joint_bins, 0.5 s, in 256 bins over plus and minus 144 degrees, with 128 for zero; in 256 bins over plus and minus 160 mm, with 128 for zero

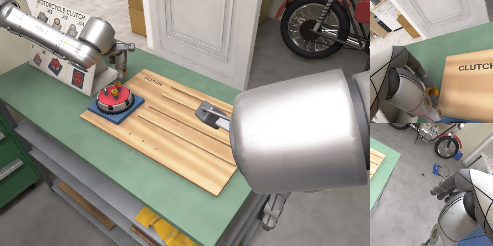R joints 82 93 -57 115 -93 75 -135, 535 -318 304, 0 0 -100, 100 0 0, 104, tips 9 -10 133, 25 112 135, 7 113 135, -11 113 131. L joints 75 73 -91 115 50 -81 117, 652 388 75, 1 0 -100, -66 -75 -1, 4, tips 18 -37 122, 18 -68 123, 7 -48 68, -11 -47 60. Torso joints 587. Camera 283 -391 659, 45 55 -71, 76 -65 -2

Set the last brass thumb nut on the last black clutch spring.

128 128 128 128 128 128 128 255 128 128 128 128 128 128 128 128 128 128 128 128 130 132 129 142 129 121 134 0 128 128 129 128 128 128 128 128 128 128 128 128 127
